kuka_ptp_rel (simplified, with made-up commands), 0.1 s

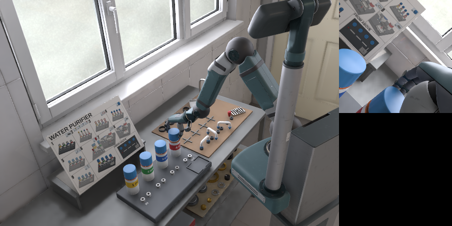R joints -23 31 128 -27 -1, 532 218 171, 18 7 -98, 90 39 19, 50, tips 15 14 124, 22 80 125, 4 79 125. Torso joints 695. Base. Camera -571 822 1166, 72 -39 -57, -51 -86 -6

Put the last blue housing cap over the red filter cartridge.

GRIP(54.3)
SET_thumb({thumb_x 0.0, thumb_y -2.7, thumb_z -0.1})
SET_index({index_x -0.1, index_y 2.2, index_z -0.4})
SET_middle({middle_x -0.1, middle_y 3.0, middle_z 0.0})
